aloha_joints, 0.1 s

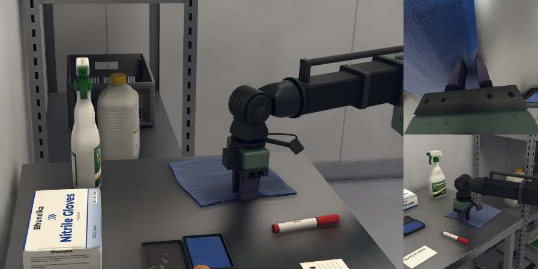R joints -21 84 139 0 -90 12, 632 222 915, 0 -1 -100, -16 99 -1, 26. Torso joints 628. Camera 956 1414 1519, -18 -91 -37, -98 18 3
[-0.367, 0.084, 0.139, -0.008, -1.572, 0.209, 0.27, 0.628]

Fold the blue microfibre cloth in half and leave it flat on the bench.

[-0.357, 0.083, 0.139, -0.001, -1.566, 0.199, 0.18, 0.627]
